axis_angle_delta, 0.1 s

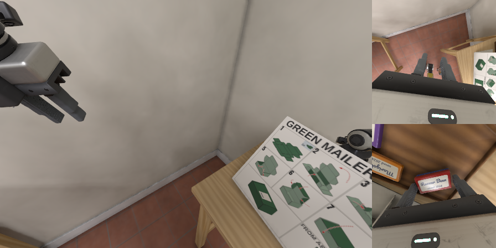R 390 -529 30, 0 0 -100, -33 -94 0, 89. L 356 213 369, 33 -7 -94, 0 -100 7, 34. Base. Camera 126 -4 523, 78 -3 -62, -4 -100 0

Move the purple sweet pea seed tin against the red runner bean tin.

right position: 0.2 0.1 0.7; rotation: -0.03 -0.48 0.88 0.5
left position: 0.0 0.0 0.0
base: 0.0 0.0 0.0
